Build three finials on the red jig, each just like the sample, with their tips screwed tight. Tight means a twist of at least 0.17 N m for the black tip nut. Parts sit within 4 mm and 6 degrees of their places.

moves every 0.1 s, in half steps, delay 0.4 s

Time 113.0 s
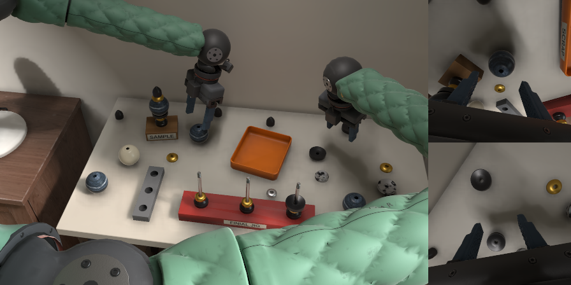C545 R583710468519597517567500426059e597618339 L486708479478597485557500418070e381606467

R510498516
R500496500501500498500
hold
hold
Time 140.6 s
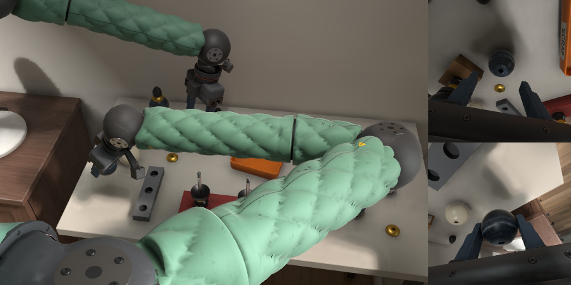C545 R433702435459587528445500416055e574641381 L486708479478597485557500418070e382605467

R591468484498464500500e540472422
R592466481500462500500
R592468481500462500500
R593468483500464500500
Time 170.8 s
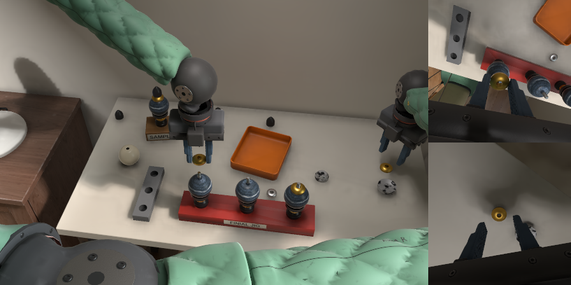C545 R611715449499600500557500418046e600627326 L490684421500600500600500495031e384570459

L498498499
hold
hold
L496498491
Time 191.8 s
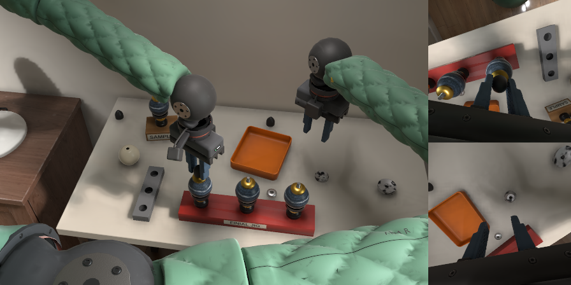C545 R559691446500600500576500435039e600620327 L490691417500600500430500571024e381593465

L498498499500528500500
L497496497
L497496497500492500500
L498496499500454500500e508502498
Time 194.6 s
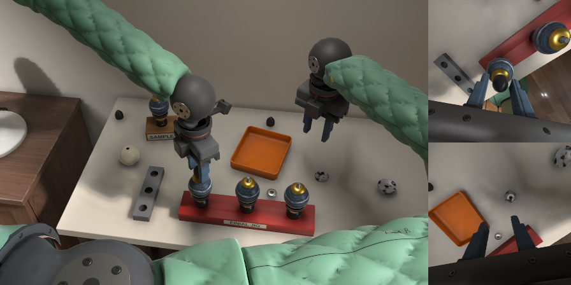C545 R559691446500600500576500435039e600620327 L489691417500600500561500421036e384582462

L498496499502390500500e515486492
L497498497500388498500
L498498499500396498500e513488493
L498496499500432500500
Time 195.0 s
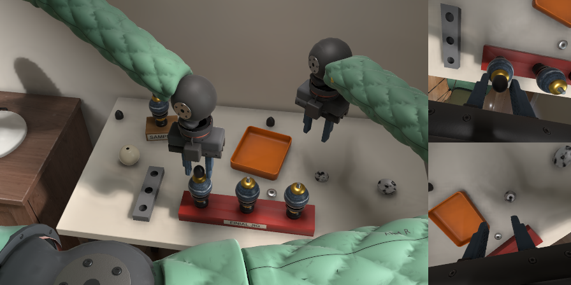C545 R559691446500600500576500435039e600620327 L489691417500600500599500489036e386578461

L500496498500474500500
L498498499
L496498499500500500478
hold
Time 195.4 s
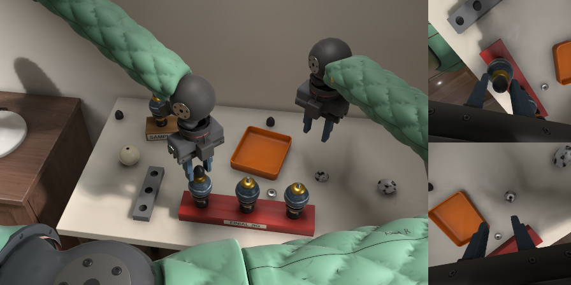C545 R559691446500600500576500435039e600620327 L489691417500600500583500556036e387573459

hold
hold
hold
hold
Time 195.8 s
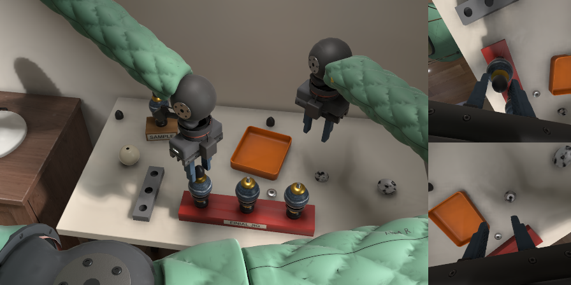C545 R559691446500600500576500435039e600620327 L490691417500600500570500571036e388572458

L498496499500546500500
L498498499500590500500e497534513
L498498499500608500500
L497498497500612500500e495536514
L497498497500612500500
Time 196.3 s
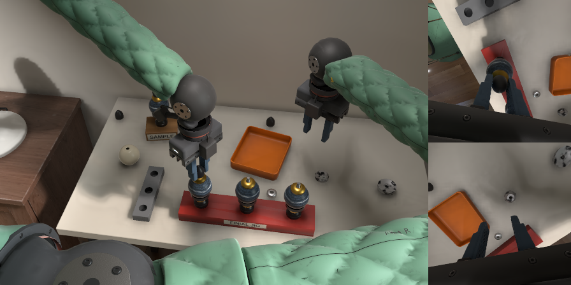C545 R559691446500600500576500435039e600620327 L489691417500600500570500571024e388572458

L497496497500612500500e497536511
L498496499500612500500e498532509
L498498499500610500500
L498498499500610500500e500532508
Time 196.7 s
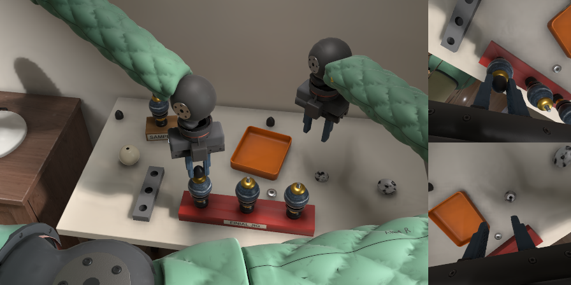C545 R559691446500600500576500435039e600620327 L489691417500600500600500509024e386577460

L498498499500612500500
L497498497500612500500e503526505
L497498497500610502500
L497498497500612502500
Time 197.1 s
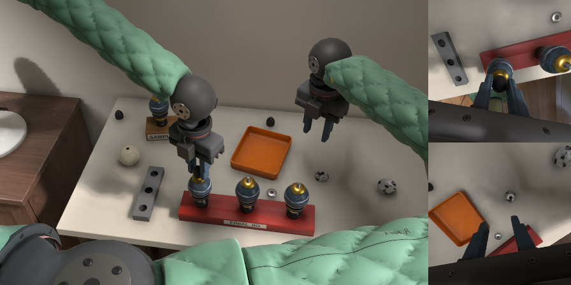C545 R559691446500600500576500435039e600620327 L489691417500600501575500433024e384582462

L498498499498612500500e500528506
L498498499498612500500
L498496499500612500500
L496496499500612500500e503522503
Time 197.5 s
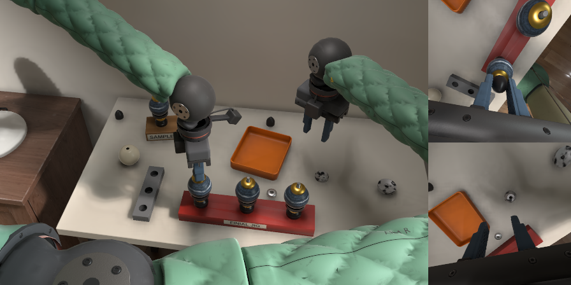C545 R559691446500600500576500435039e600620327 L490691417500600501503501400024e383585463

L496496499500610500500
L498498499500610500500
L498498499500610500500e503520503
L498496499500610500500
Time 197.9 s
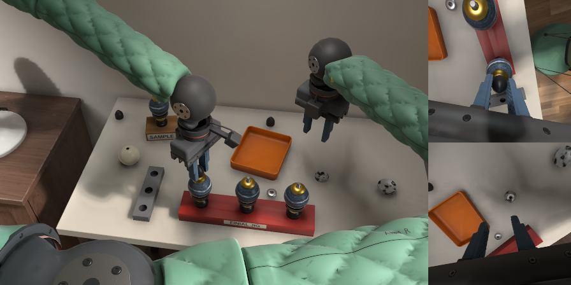C545 R559691446500600500576500435039e600620327 L490691417500600500429500429024e382589464

L497498497502612500500e508518500
L497498497502612500500
L498498499500612502500e505518503
L498496499500612502500
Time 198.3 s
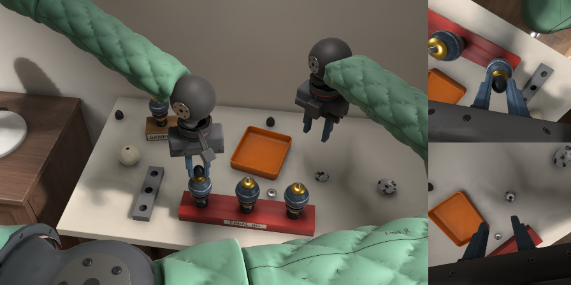C545 R559691446500600500576500435039e600620327 L490691417500600500400500501024e381591465

L498496499500612500500e506514500
L498496499500612500500
L498496499500606500514
L498496499500566500512e506512500
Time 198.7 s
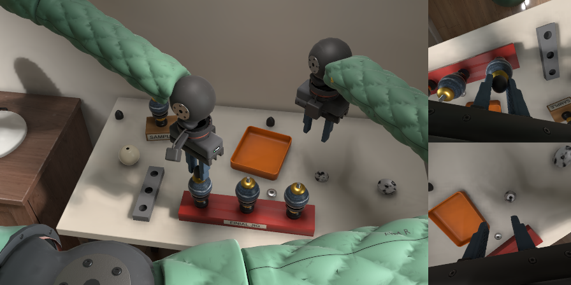C545 R559691446500600500576500435039e600620327 L490691417500600500432500573024e381593466

L498496499500526500500
hold
L498498499500492500500
L498498499500454500500
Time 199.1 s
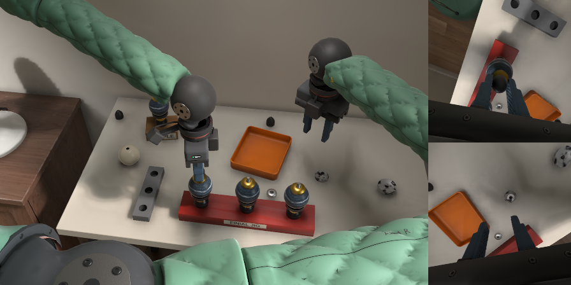C545 R559691446500600500576500435039e600620327 L490691417500600500505500600024e380596466

L496498499500414500500e504508501
L496498499500394500500e508500498
L498496499500390500500
L499498496500390500500e510500498
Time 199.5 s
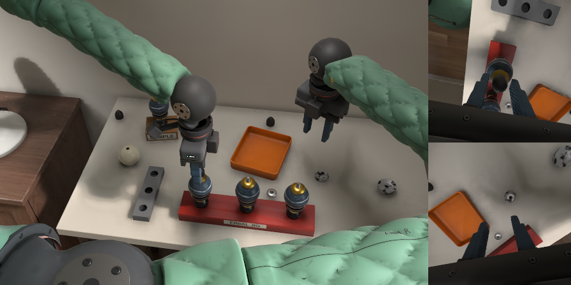C545 R559691446500600500576500435039e600620327 L490691417500600500515500599036e381595466

L498496499502386500500
L498496499502388500500
L498498499500390498500e508502498
L498498499500390498500
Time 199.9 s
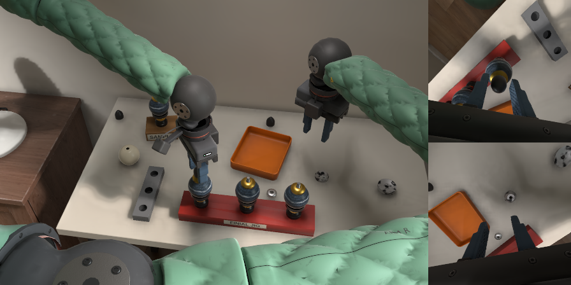C545 R559691446500600500576500435039e600620327 L489691417500600500457500590036e381594466

L498496499500390500500e510496498
L498496499500388500500
L498496499500388500500e508498498
L498498499500390500500e508496498
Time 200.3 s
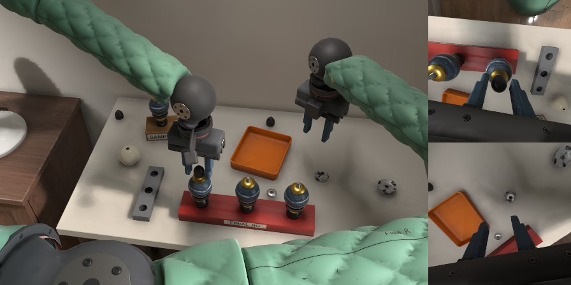C545 R559691446500600500576500435039e600620327 L490691417500600500402500521036e381592465

L498498499500388500500
L498498499500388500500e513494495
L496498499500390500500
L498496499500388500500e511492495
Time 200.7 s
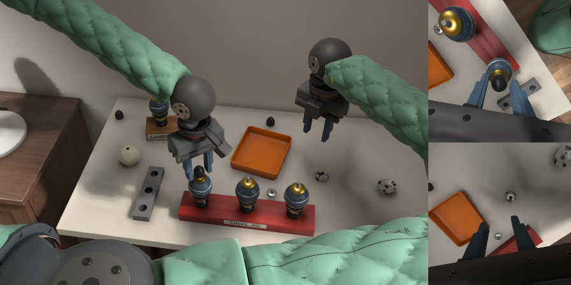C545 R559691446500600500576500435039e600620327 L489691417500600500417500444036e382590465

L498496499500388498500
L498496499500388500500e510496498
L497498497500390500500e510494498
L497498497500390500500
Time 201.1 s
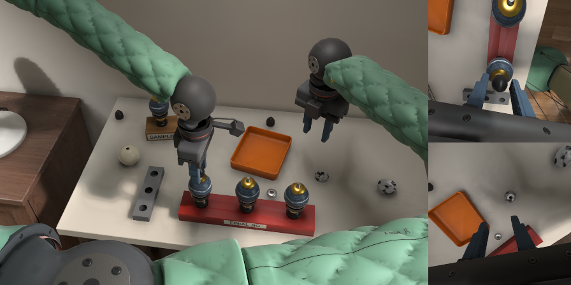C545 R559691446500600500576500435039e600620327 L489691417500600500483500401036e383586464

L498498499500390500500e511492495
L498496499500388500500
L498496499500390500500e513488493
L498498499500390498500
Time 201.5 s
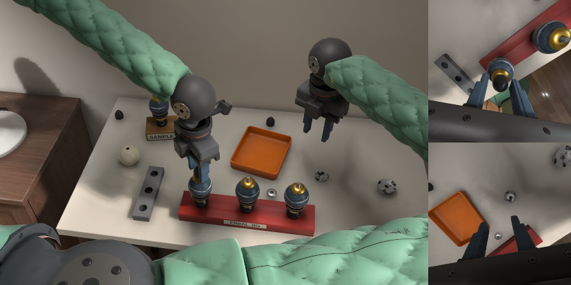C545 R559691446500600500576500435039e600620327 L489691417500600500552500414036e384583463

L498496499501390498500e513486493
L498496499500390500500
L498496499500396500500e516488492
L498498499500436500500
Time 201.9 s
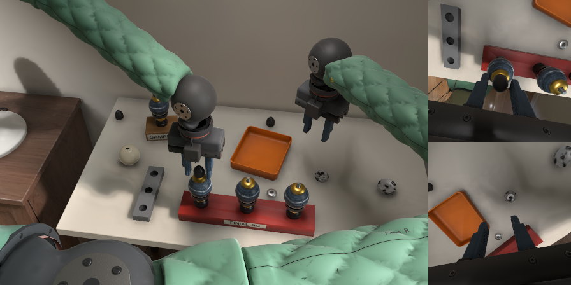C545 R559691446500600500576500435039e600620327 L489691417499600500599501489036e386579461

L498496499500474500500
hold
L498498499500500500478
hold
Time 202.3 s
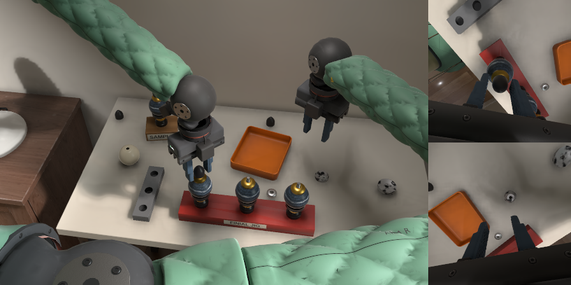C545 R559691446500600500576500435039e600620327 L489691417500600500583500555036e387574459

hold
hold
hold
hold
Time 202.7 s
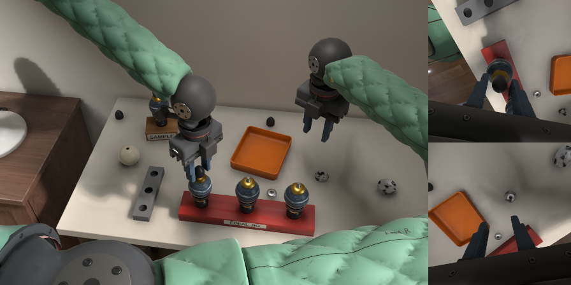C545 R559691446500600500576500435039e600620327 L489691417500600500571500571036e388573459

L498496499500546498500e501520506
L498496499500590498500
L498496499500608500500e495536514
L498496499500610500500
L497496497500612500500e497534511
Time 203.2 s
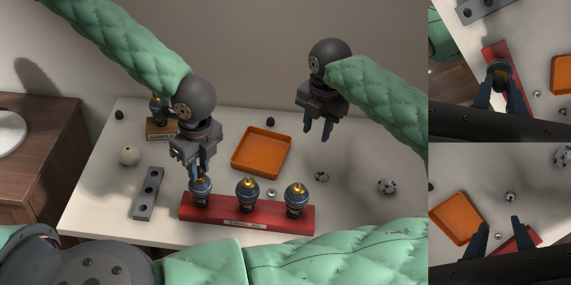C545 R559691446500600500576500435039e600620327 L489691417500600500571500571024e388573459

L497496497500610500500
L497496497500612500500e498532509
L498496499500610500500
L498496499500612500500e498528509
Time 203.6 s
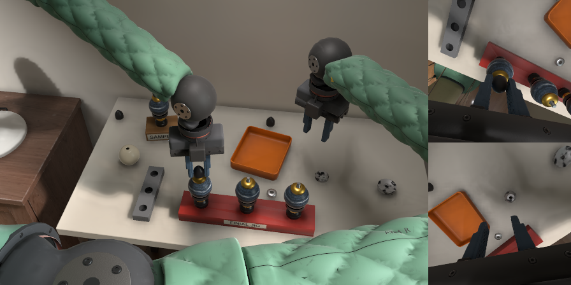C545 R559691446500600500576500435039e600620327 L490691417500600500600500497024e386578461

L498496499500610500500
L498496499500612500500e501526506
L498496499500612500500
L497496497500612500500e500528506
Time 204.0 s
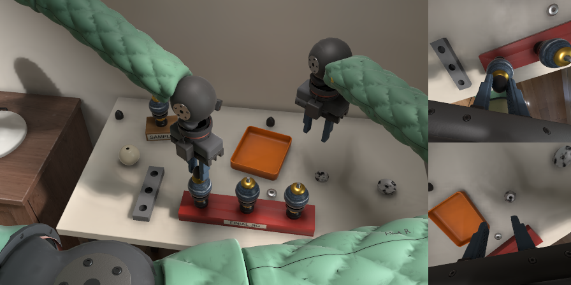C545 R559691446500600500576500435039e600620327 L489691417500600500567500426024e384583462

L497496497500610500500e503520503
L498496499500612500500
L498496499500612500500e500528506
L496496499500612500500
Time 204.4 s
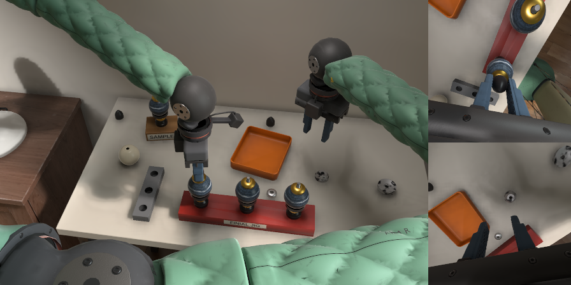C545 R559691446500600500576500435039e600620327 L490692417500600500492500400024e383586464

L496496499500612500500e501522504
L498496499500614502500
L497496497500612502500e510514500
L497496497500612502500
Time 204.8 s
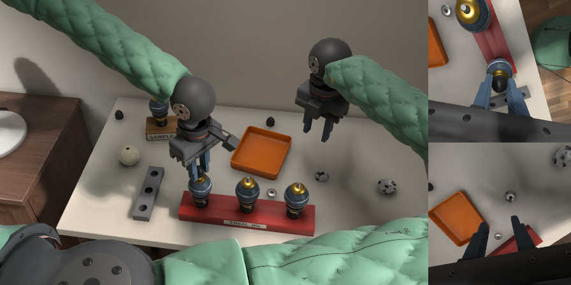C545 R559691446500600500576500435039e600620327 L490692417500600500423501436024e382589464

L498496499500610500500e501522504
L496496499500612500500
L496496499500610500500e504516501
L498496499500612500500
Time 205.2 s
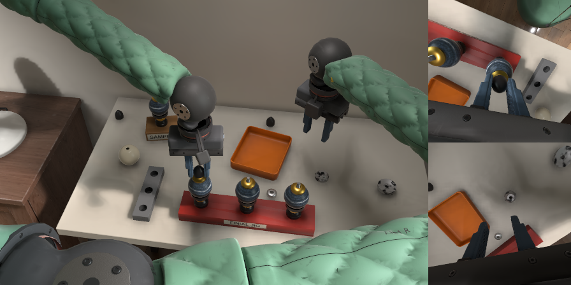C545 R559691446500600500576500435039e600620327 L490692417500600500401500512024e381592465

L498496499500610500500e506514500
L498496499500610500500
L498496499500604500514e506514500
L498496499500566500512
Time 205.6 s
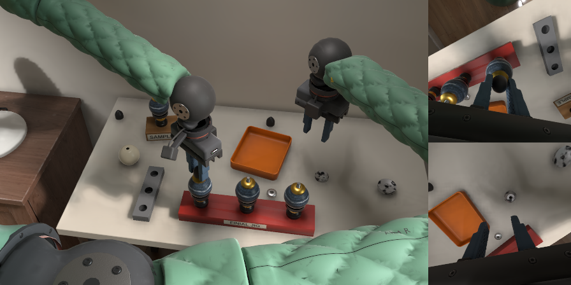C545 R559691446500600500576500435039e600620327 L489692417500600500441500581024e380594466

L497496497500524500500
hold
L498498499500492500500
L498498499500454500500
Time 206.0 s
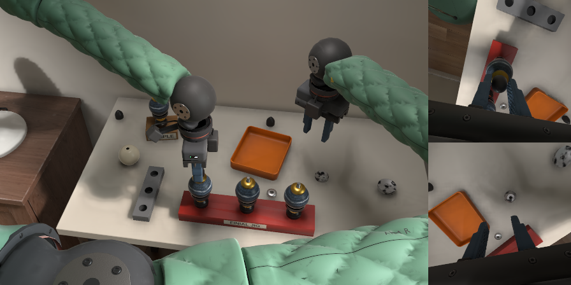C545 R559691446500600500576500435039e600620327 L490692417500600500512500599037e380595466

L498498499500412500500e510502498
L498498499500388500500
L498496499500384500500
L498496499500386500500e510500498
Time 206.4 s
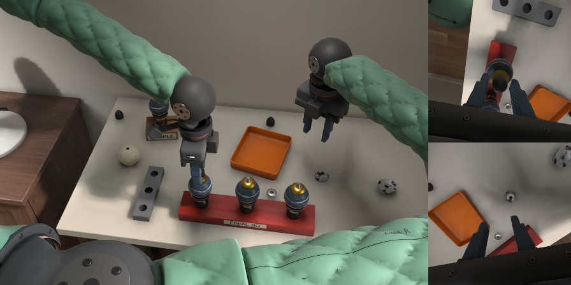C545 R559691446500600500576500435039e600620327 L489692417500600500511500599036e380595466

L498496499500384500500
L498496499502384500500e510496498
L498498499500386500500
L498498499500386500500e510498498
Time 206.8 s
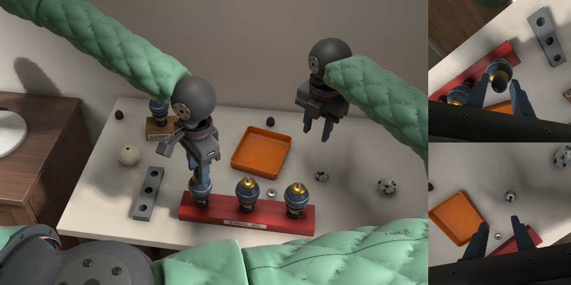C545 R559691446500600500576500435039e600620327 L489692417500600500438500578036e381595466

L498498499500384500500
L498496499500386500500e508498498
L498496499500382500500
L498496499500386500500e513492495
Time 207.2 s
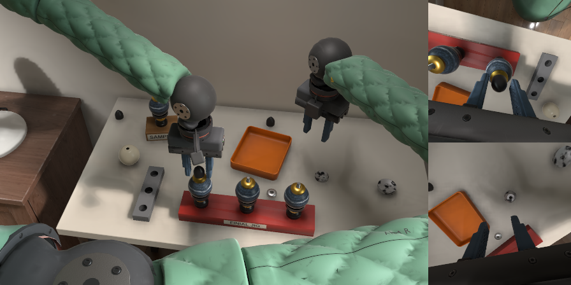C545 R559691446500600500576500435039e600620327 L490692417500600500400500505036e381592465

L498498499500384500500
L498498499500384500500
L498498499500386500500e510496498
L498496499500386500500
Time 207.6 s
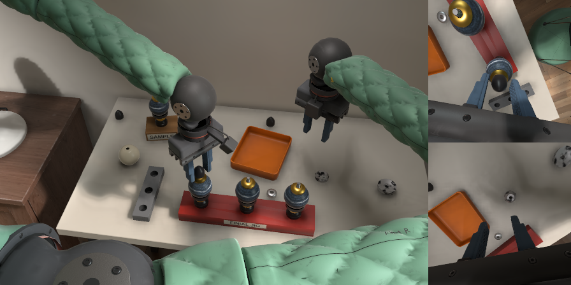C545 R559691446500600500576500435039e600620327 L490692417500600500422500437036e382590465

L498496499500386500500e511492495
L495498497500384500500
L498496499500384500500e511490495
L498496499500386500500
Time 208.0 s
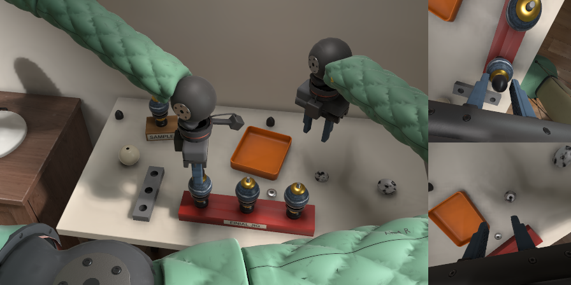C545 R559691446500600500576500435039e600620327 L490692417500600500506500400036e383587464

L498496499500386500500e511492495
L498498499500384500500
L498498499502392500500e515488492
L498498499500430500500
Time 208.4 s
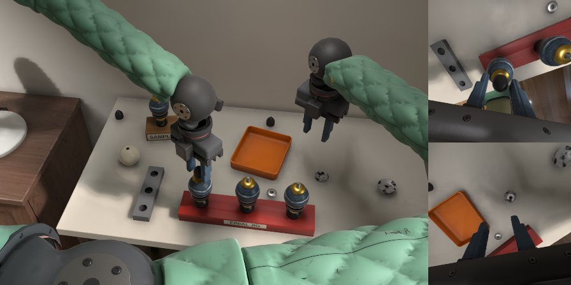C545 R559691446500600500576500435039e600620327 L489692417500600500571500430036e384583463

L498496499500474500500
hold
L498496499501500498478
hold
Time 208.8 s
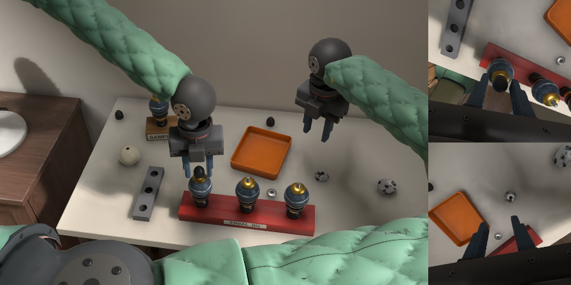C545 R559691446500600500576500435039e600620327 L489692417500600500599500510036e386579461

L498496499500502500500
hold
hold
hold
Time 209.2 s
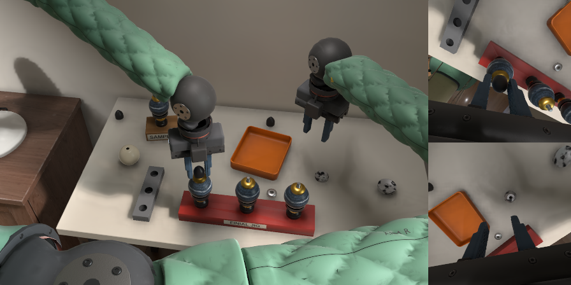C545 R559691446500600500576500435039e600620327 L490692417500600500599500516024e386578461

L497498497500542500500
L497498497500586500500e500528508
L496498499500606500500
L496498499500606500500e500530508
L498498499500606500500
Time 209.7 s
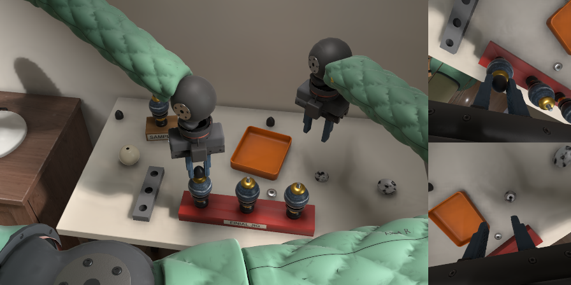C545 R559691446500600500576500435039e600620327 L490692417500600500599500515024e386578461

L497498497500606502500e505524505
L497498497500606502500
L498498499500606500500
L498498499500604500500e501526506
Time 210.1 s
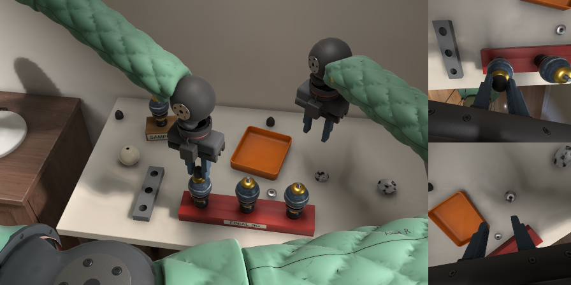C545 R559691446500600500576500435039e600620327 L489692417501600500586500449024e384582462

L496498499500606500500
L498498499500608500500e505520503
L498498499500608500500
L498498499500604500500
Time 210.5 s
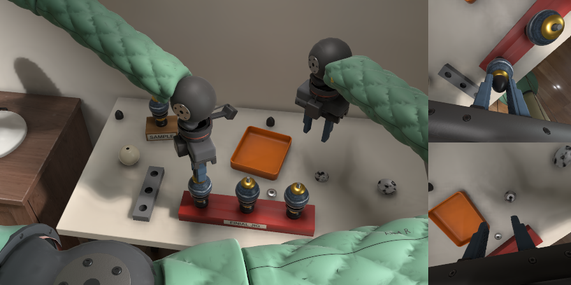C545 R559691446500600500576500435039e600620327 L490692417500600500535500406024e383586463

L497498497500606500500e505522503
L498498499500606500500
L497498497500608500500
L496498499500606500500e501522504
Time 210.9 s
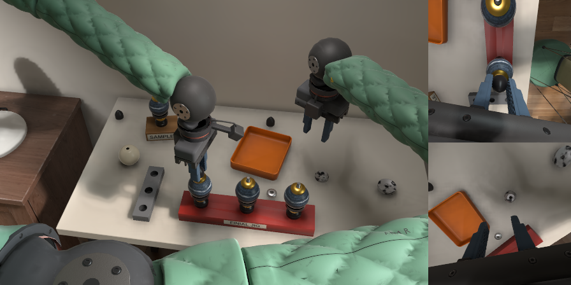C545 R559691446500600500576500435039e600620327 L490692417500600500460500408024e382588464

L496498499500606500500
L498498499500606502500e505518503
L498498499500606502500
L498498499500608500500e506516500
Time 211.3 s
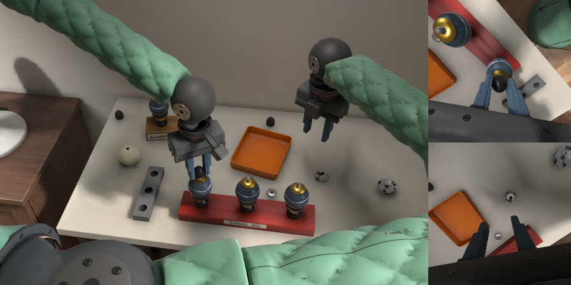C545 R559691446500600500576500435039e600620327 L490692417500600500404500472024e381591465

L496498499500606500500
L497498497500604500500e506514500
L498498499500606500500
L498498499500608500500
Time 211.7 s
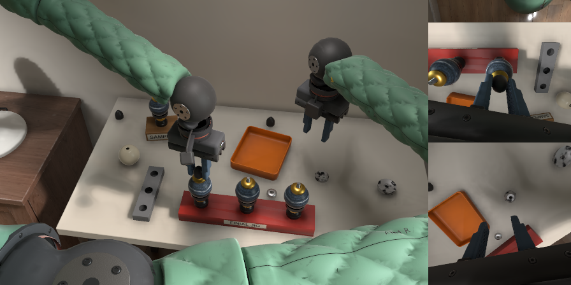C545 R559691446500600500576500435039e600620327 L490692417500600500412500547024e381594466

L498498499500598500515e506514500
L497498497500562500512
L497498497500524500500
hold
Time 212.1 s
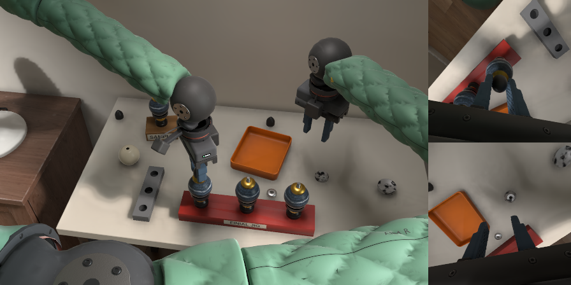C545 R559691446500600500576500435039e600620327 L490692417500600500470500595024e381595466

L498496499500492500500
L498496499500454500500
L498496499500414500500
L498496499500394500500e510500498
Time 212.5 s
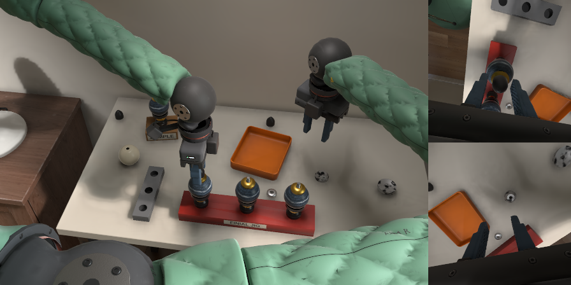C545 R559691446500600500576500435039e600620327 L489692417500600500517500599037e381595466

L498498499500390500500
L498498499502388500500e510496498
L498498499502390500500
L498496499500388500500e508498498
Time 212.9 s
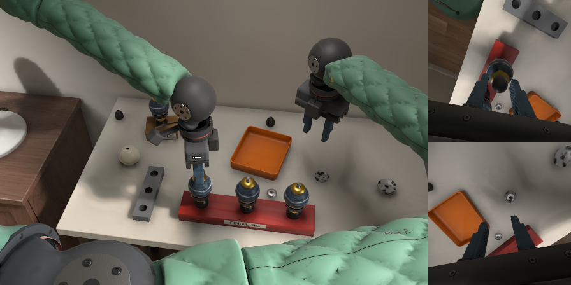C545 R559691446500600500576500435039e600620327 L489692417500600500485500599036e380596466

L498498499500388500500
L498496499500390500500e510500498
L498496499500390500500
L498496499500388500500e508498498
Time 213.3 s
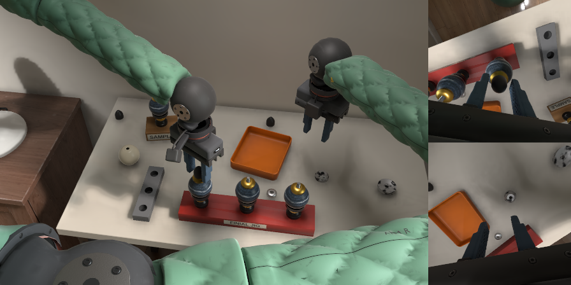C545 R559691446500600500576500435039e600620327 L490692417500600500419500559036e381593465

L498498499500390500500
L498496499500390500500e508498498
L496498499500390500500
L498496499500390500500e508496498
